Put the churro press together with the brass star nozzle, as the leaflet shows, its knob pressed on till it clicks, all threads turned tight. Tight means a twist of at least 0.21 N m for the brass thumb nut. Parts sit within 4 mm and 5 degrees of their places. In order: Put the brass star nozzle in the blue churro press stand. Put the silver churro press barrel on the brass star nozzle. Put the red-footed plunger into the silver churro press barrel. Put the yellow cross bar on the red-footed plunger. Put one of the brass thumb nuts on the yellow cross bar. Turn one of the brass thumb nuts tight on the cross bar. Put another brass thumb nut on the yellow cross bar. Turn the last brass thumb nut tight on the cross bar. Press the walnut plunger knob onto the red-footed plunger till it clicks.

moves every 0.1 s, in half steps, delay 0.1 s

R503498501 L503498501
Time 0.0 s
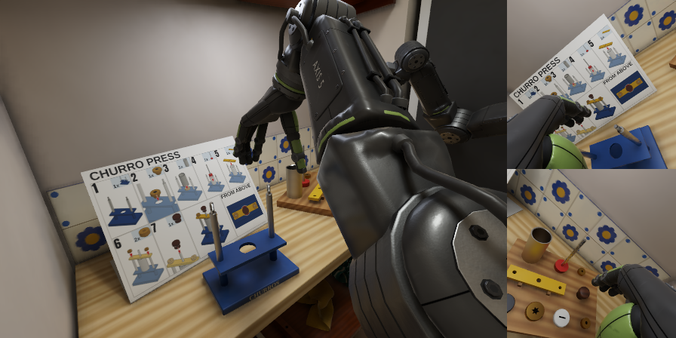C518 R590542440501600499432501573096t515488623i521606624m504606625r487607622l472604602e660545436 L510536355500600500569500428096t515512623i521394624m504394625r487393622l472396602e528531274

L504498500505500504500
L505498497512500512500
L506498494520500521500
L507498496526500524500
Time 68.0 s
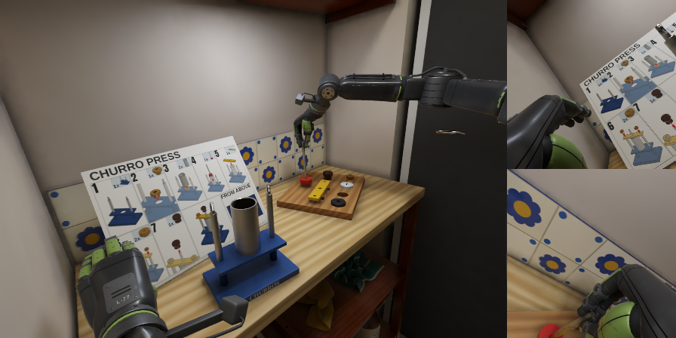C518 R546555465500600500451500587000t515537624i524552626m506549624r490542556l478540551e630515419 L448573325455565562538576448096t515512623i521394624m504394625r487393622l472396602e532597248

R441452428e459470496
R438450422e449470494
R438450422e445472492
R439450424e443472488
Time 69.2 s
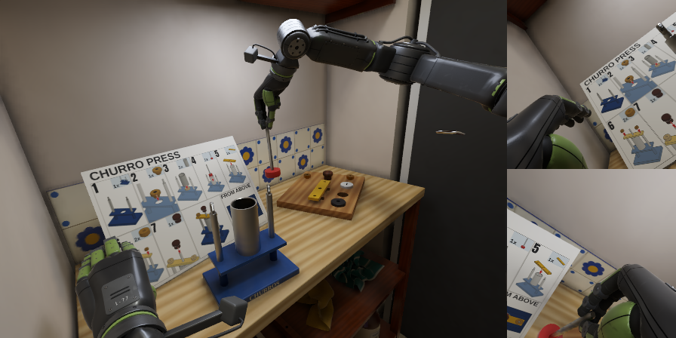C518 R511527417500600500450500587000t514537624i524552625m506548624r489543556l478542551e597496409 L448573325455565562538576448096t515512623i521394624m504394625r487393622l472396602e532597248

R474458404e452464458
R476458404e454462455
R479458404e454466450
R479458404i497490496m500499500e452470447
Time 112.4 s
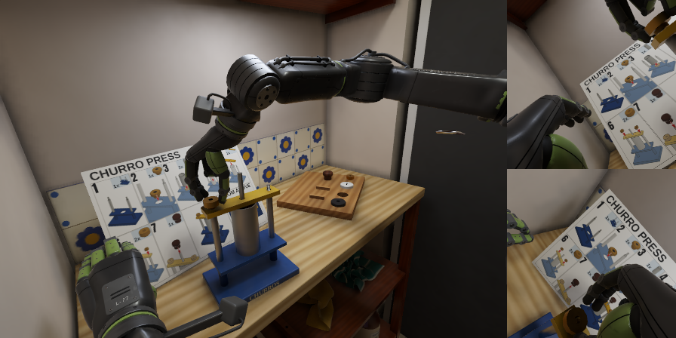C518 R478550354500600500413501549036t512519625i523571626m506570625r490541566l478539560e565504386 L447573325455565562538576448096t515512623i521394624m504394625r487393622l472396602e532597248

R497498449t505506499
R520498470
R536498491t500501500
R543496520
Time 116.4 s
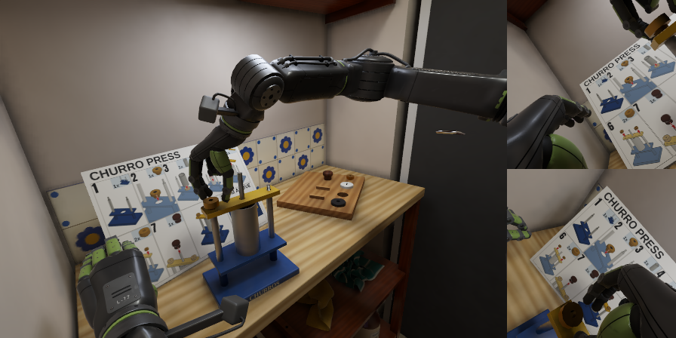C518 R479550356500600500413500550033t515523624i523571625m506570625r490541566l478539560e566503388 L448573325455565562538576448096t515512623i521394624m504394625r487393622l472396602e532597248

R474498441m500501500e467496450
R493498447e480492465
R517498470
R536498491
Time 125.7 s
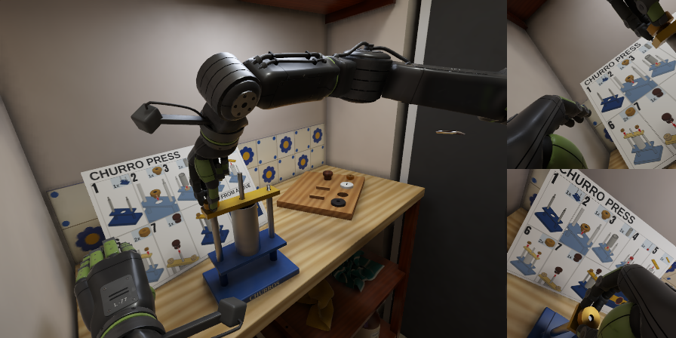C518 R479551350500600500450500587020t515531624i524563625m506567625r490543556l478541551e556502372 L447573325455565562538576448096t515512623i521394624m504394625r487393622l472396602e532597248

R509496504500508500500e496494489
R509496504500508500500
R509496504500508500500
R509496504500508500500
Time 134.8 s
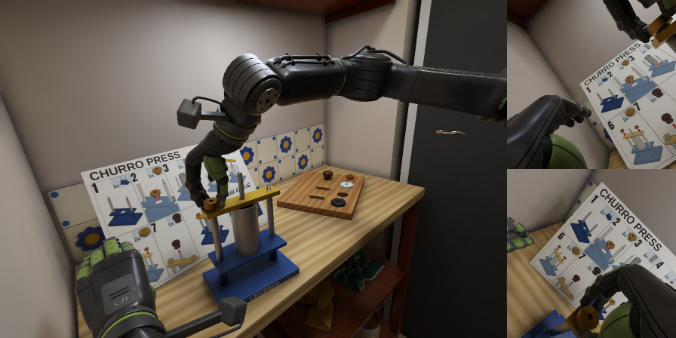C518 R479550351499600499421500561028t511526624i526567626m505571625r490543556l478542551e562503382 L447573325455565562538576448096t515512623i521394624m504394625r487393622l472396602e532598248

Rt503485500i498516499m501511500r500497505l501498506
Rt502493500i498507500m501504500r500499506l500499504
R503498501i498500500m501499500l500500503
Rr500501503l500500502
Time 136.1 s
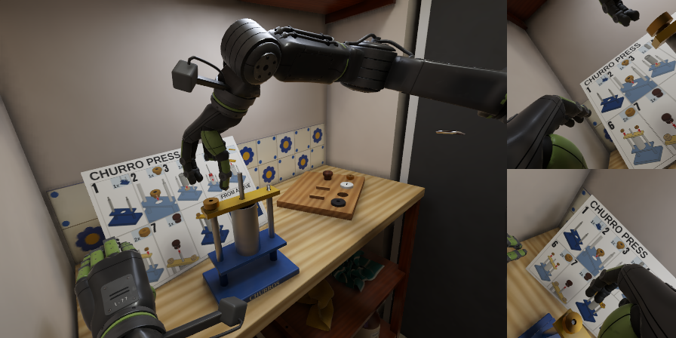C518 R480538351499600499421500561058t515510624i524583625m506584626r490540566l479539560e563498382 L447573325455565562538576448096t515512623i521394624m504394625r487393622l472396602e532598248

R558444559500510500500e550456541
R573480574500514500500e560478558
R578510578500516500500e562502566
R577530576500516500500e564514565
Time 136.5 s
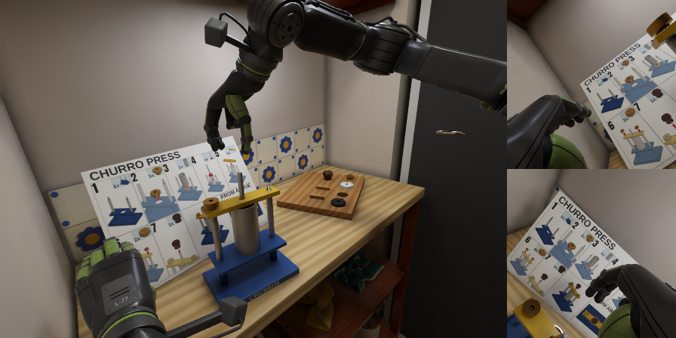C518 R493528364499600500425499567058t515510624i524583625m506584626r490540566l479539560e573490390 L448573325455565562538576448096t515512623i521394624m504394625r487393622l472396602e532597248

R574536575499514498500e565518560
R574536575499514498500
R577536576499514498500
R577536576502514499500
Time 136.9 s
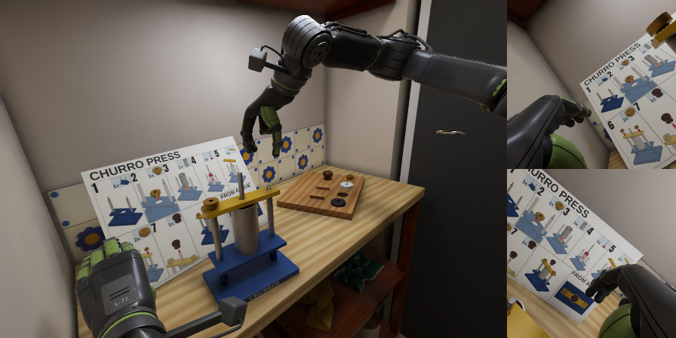C518 R508536381499600499433500574058t515510624i524583625m506584626r490540566l479539560e588494404 L447573325455565562538576448096t515512623i521394624m504394625r487393622l472396602e532598248

R575536577502514499500
R574536575499514498500e582522537
R574536575499512498500e584524531
R576534574500512500500e585528526
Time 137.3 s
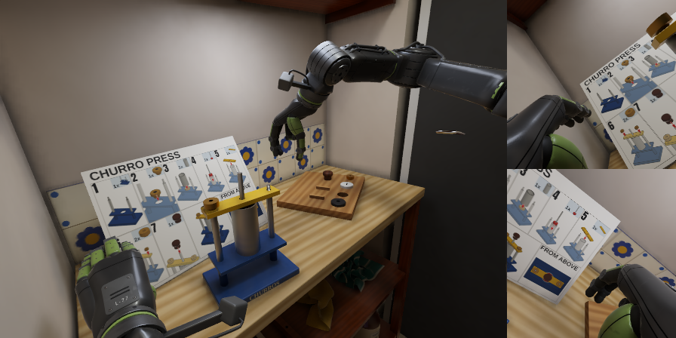C518 R524544397499600499441500581058t515510624i524583625m506584626r490540566l479539560e605500413 L448573325455565562538576448096t515512623i521394624m504394625r487393622l472396602e532597248

R576536574500514500500e584530519
R574536575500514500500e585526512
R574536575502514499500
R574534575502514499500
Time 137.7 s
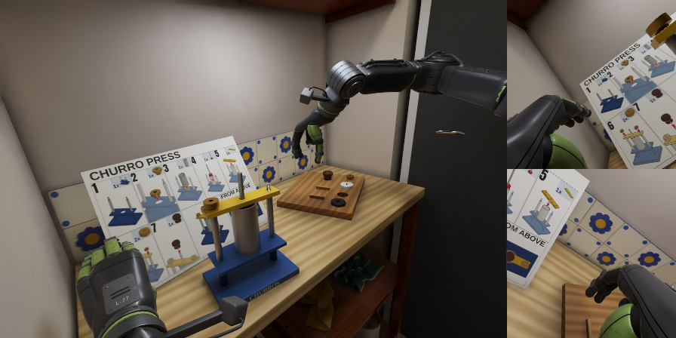C518 R540553414499600499450500586058t515510624i524583625m507584626r490540566l479539560e624506418 L448573325455565562538576448096t515512623i521394624m504394625r487393622l472396602e532597248

R574536575500514500500
R573536574500512500500
R573534574502514499500
R574536575502514499500e565516484
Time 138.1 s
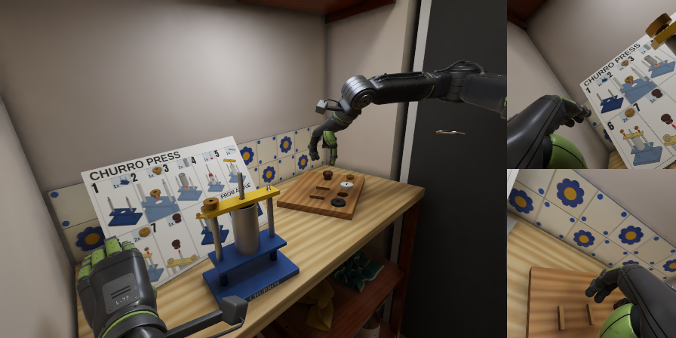C518 R556561430499600500459500591058t515510624i524583625m507584626r490540566l479539560e642512417 L448573325455565562538576448096t515512623i521394624m504394625r487393622l472396602e532597248

R572536576500514500500
R571534575500514500500
R573534574500514500500
R573536574502514499500
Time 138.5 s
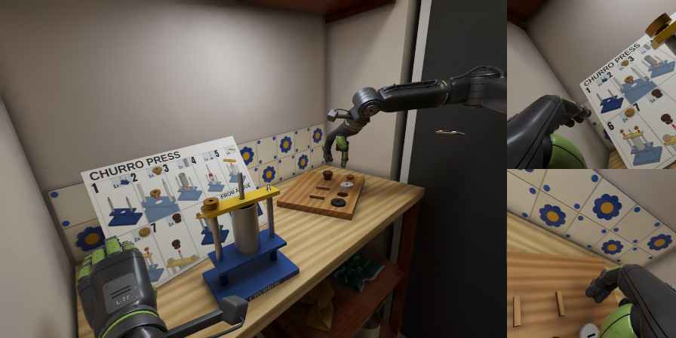C518 R572569447500600499468500595058t515510624i524583625m507584626r490540566l479539560e655517414 L448573325455565562538576448096t515512623i521394624m504394625r487393622l472396602e532598248

R573536574502514499500
R572534572502512499500
R570532571500512500500
R562528562500512500500
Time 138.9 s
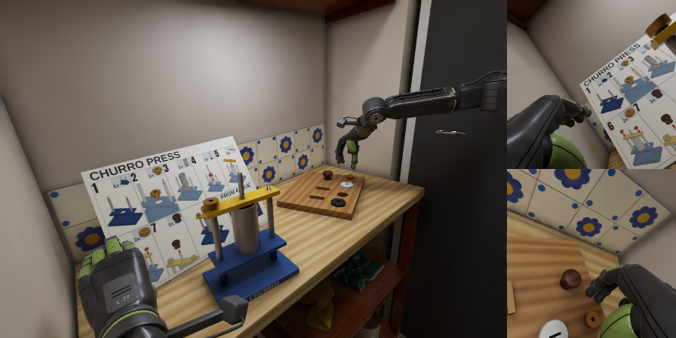C518 R588577463500600500478500597058t515510624i524583625m507584626r490540566l479539560e663520410 L448573325455565562538576448096t515512623i521394624m504394625r487393622l472396602e532598248

R547522547502510499500
R529512527
R510502510e503496501
Re501494502
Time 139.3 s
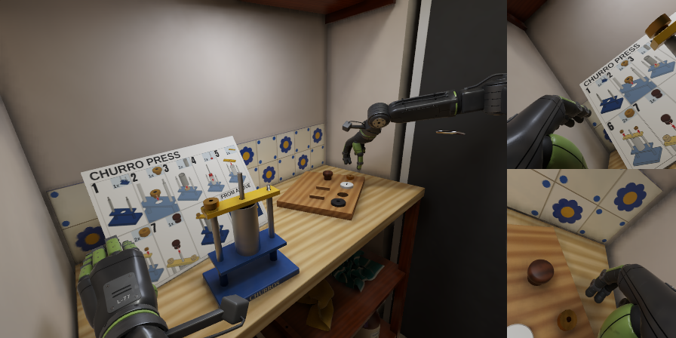C518 R597582473500600500483500599058t515510624i524583625m507584626r490540566l479539560e666522409 L448573325455565562538576448096t515512623i521394624m504394625r487393622l472396602e532598248

hold
Rt500502500i500499500m500499500
R496508497t500506500i500495500m500495500
R492524498501500502500i500495500m500495500
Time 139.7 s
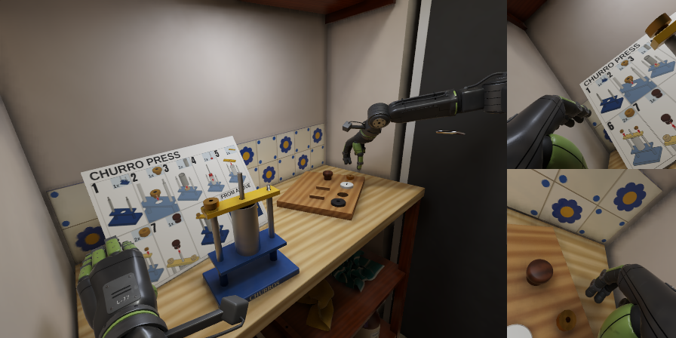C518 R597582473500600500483500599057t515511624i524583625m506583626r490540566l479539560e666521409 L448573325455565562538576448096t515512623i521394624m504394625r487393622l472396602e532597248

R488536500t500505500i500495500m500495500
R489536501t500504500i500495500m500495500
R493530499t500504500i500495500m500494500
R496524497t500503500i500495500m500495500
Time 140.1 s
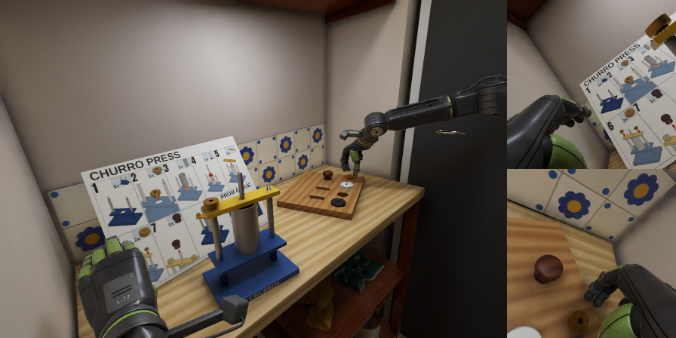C518 R594590473500600500483500599043t515518624i524576625m506576626r490540566l479539560e663522410 L448573325455565562538576448096t515512623i521394624m504394625r487393622l472396602e532597248

R501518497t500503500i500495500m500494500
R501514497t500503500i500495500m500494500
Rt500504500i500495500m500494500
Rt500504500i500495500m500494500
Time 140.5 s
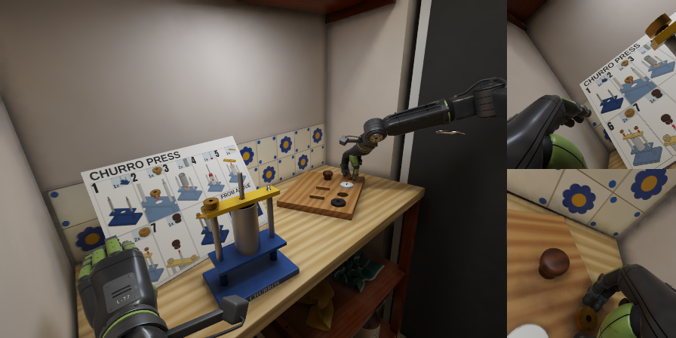C518 R594594473500600500483500599033t515521624i524569625m506568626r490540566l479539560e662523411 L448573325455565562538576448096t515512623i521394624m504394625r487393622l472396602e532597248

R499498498t500504500i500495500m500494500
Rt500504500i500495500m500494499
Rt500499500i500495500m500499499
Ri500495500
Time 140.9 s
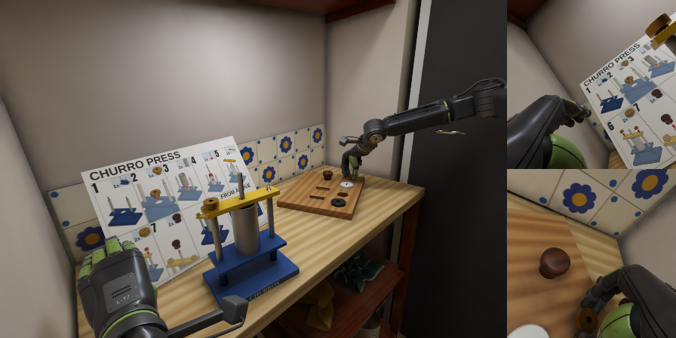C518 R594594473500600501483499599025t515524624i524563625m506563626r490540566l479539560e662524411 L448573325455565562538576448096t515512623i521394624m504394625r487393622l472396602e532597248

Rt500506499i499499499m500497499
Rt501514497i499497498m500494498r500500497l500501498
R500496496t501513498i499498499l501500497
R497496495t501512498i499495499m499494498r500500497l501501497
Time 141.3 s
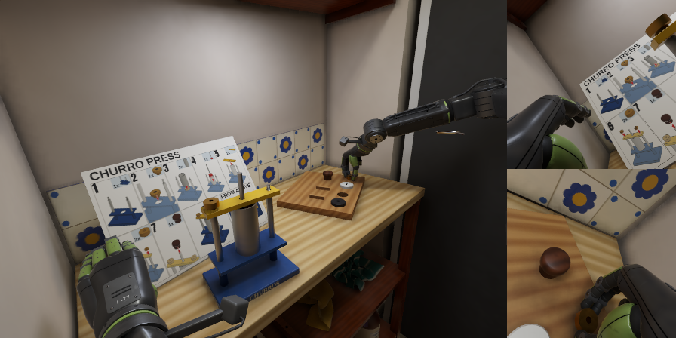C518 R594594473500600500483500599023t515525624i524563625m507563625r490540565l478539559e662524411 L448573325455565562538576448096t515512623i521394624m504394625r487393622l472396602e532597248

Rt501512498m499493498r500500497l501501497
Rt500512497i499494498r500500497
Rr500500497l500500498
Rr500500497l500500498
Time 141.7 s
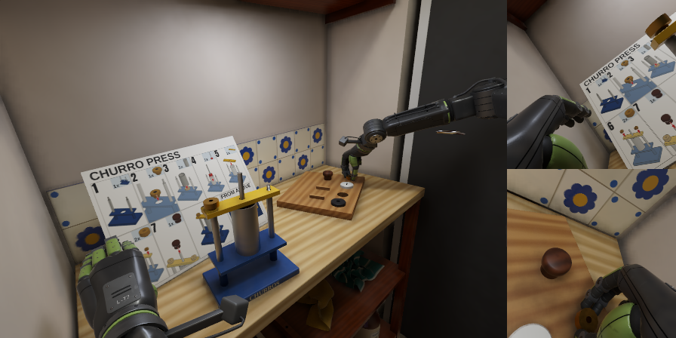C518 R594594473500600500483500599023t516525624i523562625m506563626r490540561l479540555e662524411 L448573325455565562538576448096t515512623i521394624m504394625r487393622l472396602e532597248

hold
R503494498m500493497r500501497l500501498
R504490500498500501500
R503480501
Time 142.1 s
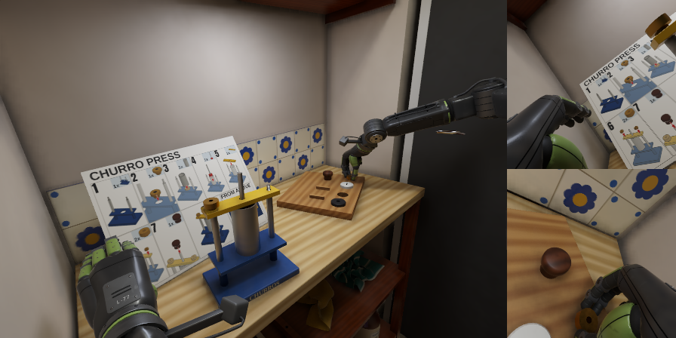C518 R594594473500600500483500599023t515525624i523562625m506563625r490541558l479541553e662524411 L448573325455565562538576448096t515512623i521394624m504394625r487393622l472396602e532597248

R497472495500500500500r499501499l500501499
R485464477502496499500
R470456459500494500500t500514497r500501499
R455444445500494500500t500515496m500492497r500501499e495484503 Le500502500
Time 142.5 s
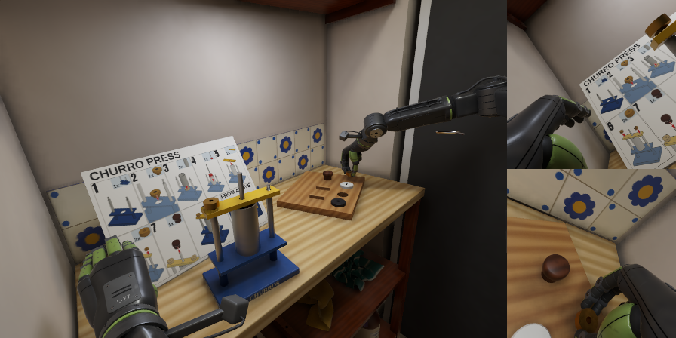C518 R592588470500600500481500598023t515525624i523562625m506562625r490542557l478542551e663523410 L448573325455565562538576448096t515512623i521394624m504394625r487393622l472396602e532597248

R448436435500494500500t501517495i499493498m500491496
R443434431500492500500t501518495
R445434430499492498500
R446434432499492498500t501517496
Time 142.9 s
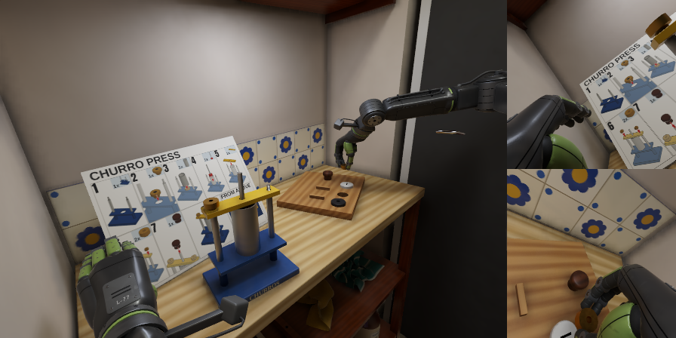C518 R581575457500600500476500597022t515525624i524562625m506563625r490543556l478542551e661520411 L448573325455565562538576448096t515512623i521394624m504394625r487393622l472396602e532597248

R447434434500492500500
R444434433498492501500e464474513
R444434433500492500500e455466514
R446434432500492500500
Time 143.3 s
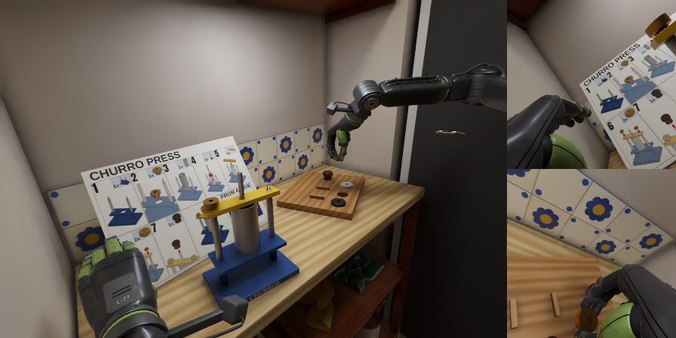C518 R569562443500600500471500596022t515525624i524562625m506563625r490543556l478542551e655516414 L448573325455565562538576448096t515512623i521394624m504394625r487393622l472396602e532597248

R445436430500492500500
R444440428500490500500
R443448427499490498500
R439454424497492499500
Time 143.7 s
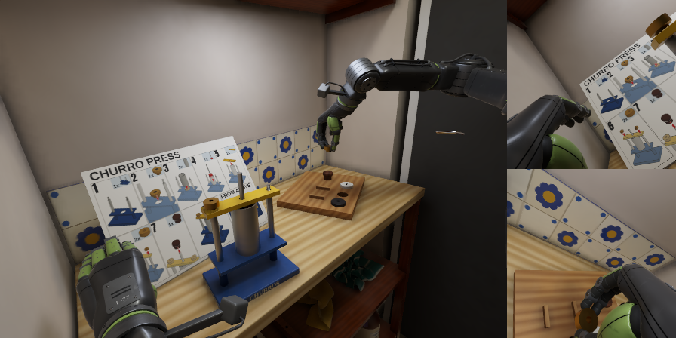C518 R557549428500600500464500593022t515525624i524562625m506563625r490543556l478542551e643509416 L448573325455565562538576448096t515512623i521394624m504394625r487393622l472396602e532598248

R436462423498492501500e425464501
R436470419500490500500e420464497
R435478417500490500500e418470493
R435488417500490500500e414476489
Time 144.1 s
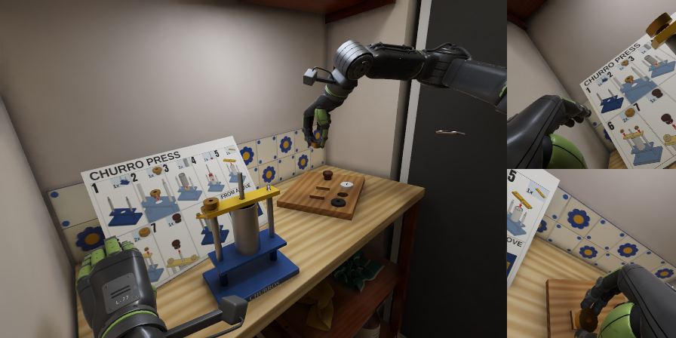C518 R543542411500600500458500591022t515525624i524562625m506563625r490543556l478542551e627501417 L448573325455565562538576448096t515512623i521394624m504394625r487393622l472396602e532597248

R434494418500490500500e413480484
R434496418498490501500e412484478 L502498499
R435498417498490501500e414486473
R435498417501490502500
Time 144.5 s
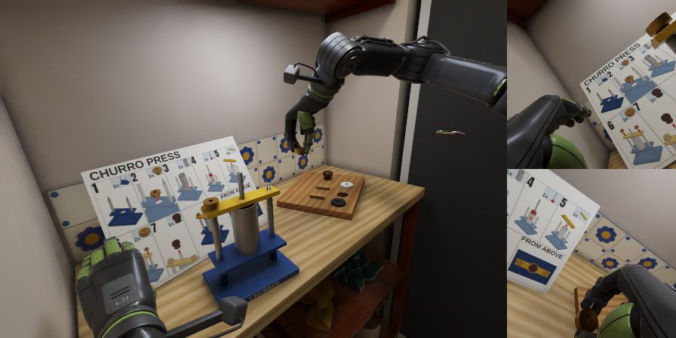C518 R528541394500600499452501588022t515525624i524562625m506563625r490543556l478542551e608497413 L448573325455565562538576448096t515512623i521394624m504394625r487393622l472396602e532597248

R435496417501490502500
R436498419500490500500
R439498424500490500500
R452498440499492503500e444492461
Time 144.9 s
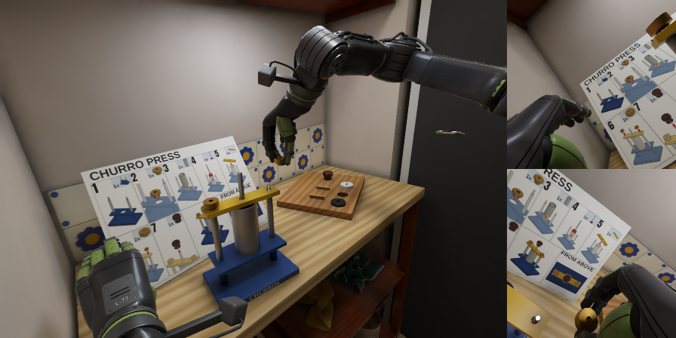C518 R514541376501600500445501584022t515525624i524562625m506563625r490543556l478542551e589495405 L447573325455565562538576448096t515512623i521394624m504394625r487393622l472396602e532597248

R469498458499494503500
R488496482
R500498496
hold
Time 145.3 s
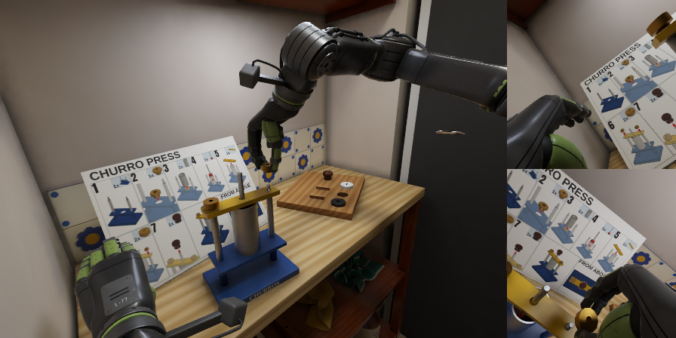C518 R507541368500600500442500582022t515525624i524562625m506563625r490543556l478542551e580494399 L447573325455565562538576448096t515512623i521394624m504394625r487393622l472396602e532597248

hold
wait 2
R504498503
R506498503
hold
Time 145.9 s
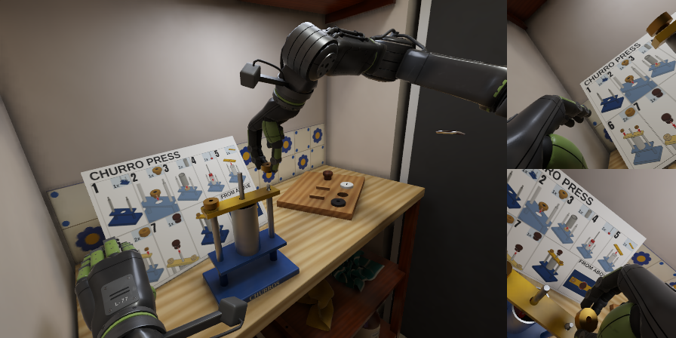C518 R507541369500600500442500582022t515525624i524562625m506563625r490543556l478542551e580494399 L447573325455565562538576448096t515512623i521394624m504394625r487393622l472396602e532597248

hold
hold
R502498499
R502502499
R501506497502500499500t500517495m499490495
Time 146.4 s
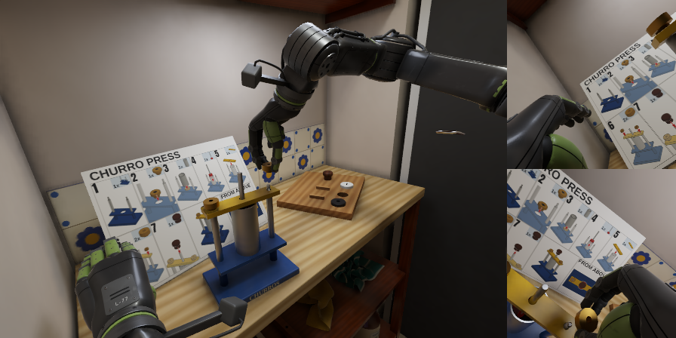C518 R508541369500600500442500582022t515525624i524562625m506563625r490543556l478542551e581494399 L447573325455565562538576448096t515512623i521394624m504394625r487393622l472396602e532597248

R501508497
R501508497
R501506497
R501506497
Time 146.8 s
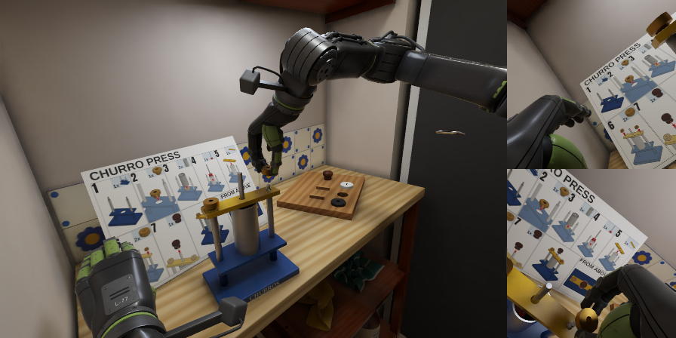C518 R507543368500600500442500582022t515525624i524562625m505562625r490543556l478542551e580495398 L447573325455565562538576448096t515512623i521394624m504394625r487393622l472396602e532597248

R501506497502500499500
R502508499
R502508499
R503510498
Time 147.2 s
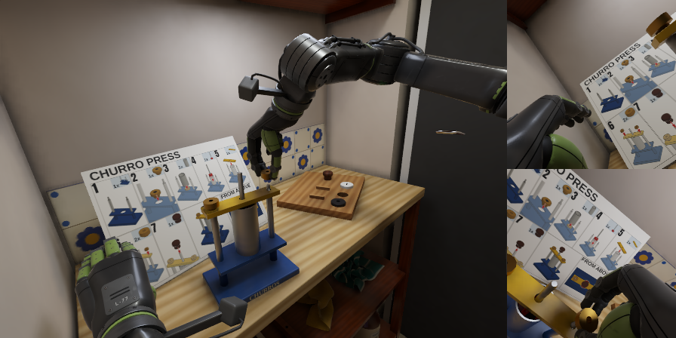C518 R507545368501600501442500582022t515525624i524562625m505562625r490543556l478542551e578496398 L447573325455565562538576448096t515512623i521394624m504394625r487393622l472396602e532597248

R504510500
R503510501
R503508501
R504508500
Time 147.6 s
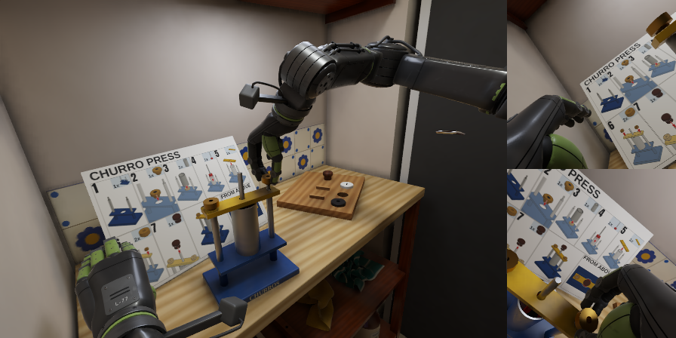C518 R507547368501600501442500582022t515525624i524562625m505562625r490543556l478542551e578497398 L448573325455565562538576448096t515512623i521394624m504394625r487393622l472396602e532597248

R504506500
R503506501
hold
hold
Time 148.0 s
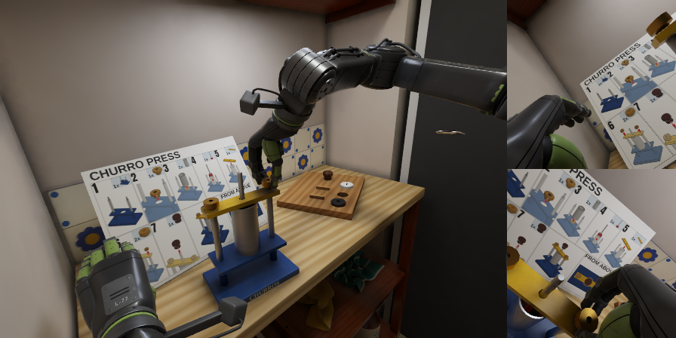C518 R507549368501600501442500582022t515525624i524562625m505562625r490543556l478542551e578498399 L447573325455565562538576448096t515512623i521394624m504394625r487393622l472396602e532597248

Rt500516496i499494498m500491496
Rt500508498i500497499m500496498
Rt500499500i500501500m500501500
Rt500498500i500502500m500502500
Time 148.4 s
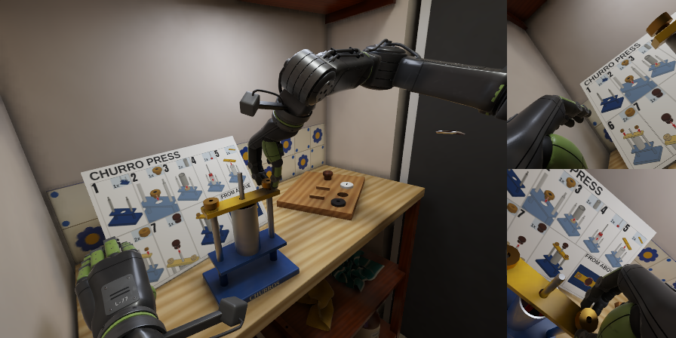C518 R507550368501600501442500582023t515525624i524562625m505563625r490543556l478542551e578498399 L447573325455565562538576448096t515512623i521394624m504394625r487393622l472396602e532597248

Rt500496500i500504500m500504500
Rt500496500i500508500m500507500r500499502l500499502
Rt500498500r500499504
Rt500501500i500504500m501504500r500497505l501498505
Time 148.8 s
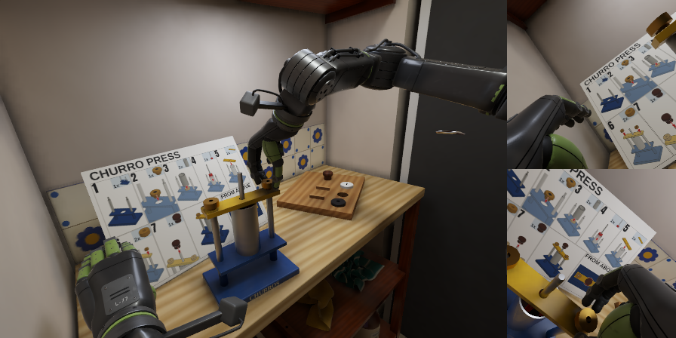C518 R507549368501600501442500582034t515521624i524569625m506569625r490542557l478541552e578498399 L448573325455565562538576448096t515512623i521394624m504394625r487393622l472396602e532597248

Rr500499506l500499504
R491500489l500500503
R473500472498500501500r500501503l500500502
R481500467r500500502
